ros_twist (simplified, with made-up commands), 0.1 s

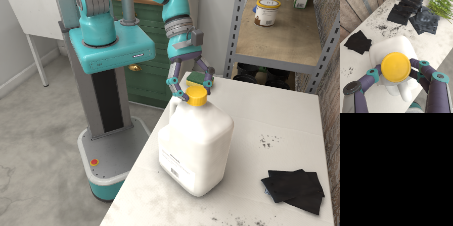R 688 68 264, 61 -3 -79, -4 -100 0, 39, tips 0 -28 122, 10 26 122, -10 24 121. Camera 1078 -180 606, -68 33 -66, 43 90 0

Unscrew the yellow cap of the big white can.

twist: {linear: {x: 0.002, y: -0.003, z: -0.001}, angular: {x: 0.03, y: 0.01, z: 1.27}}
gripper: {position: 0.023}
thumb: {thumb_x: 0.000, thumb_y: 0.000, thumb_z: 0.000}
index: {index_x: 0.000, index_y: 0.000, index_z: 0.000}
middle: {middle_x: 0.000, middle_y: 0.000, middle_z: 0.000}
